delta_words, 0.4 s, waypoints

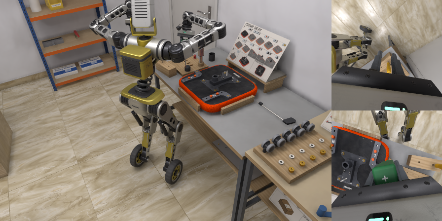R 72 842 1760, -16 95 -28, -85 1 52, 42. L -304 795 1983, 0 100 0, 39 0 92, 26. Base. Camera 1127, -4 62 78, 100 7 0

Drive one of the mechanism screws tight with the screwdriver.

R right 88 down 5 near 87 tipleft 1 close 10 L right 0 tipaway 0 B500500500
